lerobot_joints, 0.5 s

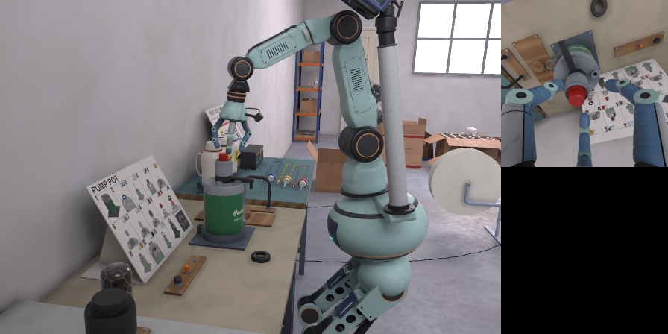R joints -11 -2 110 -4 55 -19, 405 69 323, 13 0 -99, 84 53 11, 71, tips 0 -44 147, 37 22 147, -38 22 147. Torso joints 231. Base. Camera 318 1403 582, 1 -97 -24, -100 -2 2
{"j1.pos": -10.9, "j2.pos": -1.7, "j3.pos": 110.0, "j4.pos": -4.0, "j5.pos": 54.8, "j6.pos": -19.4, "grip.pos": 50, "thumb_x.pos": 0.0, "thumb_y.pos": -43.7, "thumb_z.pos": 146.7, "index_x.pos": 37.4, "index_y.pos": 22.1, "index_z.pos": 146.5, "middle_x.pos": -37.5, "middle_y.pos": 21.8, "middle_z.pos": 146.7, "t1.pos": 231.2, "forward.pos": 0.0, "left.pos": 0.0, "turn_left.pos": 0.0}

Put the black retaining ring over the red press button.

{"j1.pos": -19.6, "j2.pos": -11.2, "j3.pos": 133.4, "j4.pos": -0.6, "j5.pos": 24.6, "j6.pos": -41.8, "grip.pos": 51, "thumb_x.pos": 0.0, "thumb_y.pos": -44.0, "thumb_z.pos": 147.0, "index_x.pos": 38.2, "index_y.pos": 22.7, "index_z.pos": 146.4, "middle_x.pos": -38.0, "middle_y.pos": 22.4, "middle_z.pos": 146.7, "t1.pos": 231.2, "forward.pos": 0.1, "left.pos": 0.1, "turn_left.pos": 0.0}
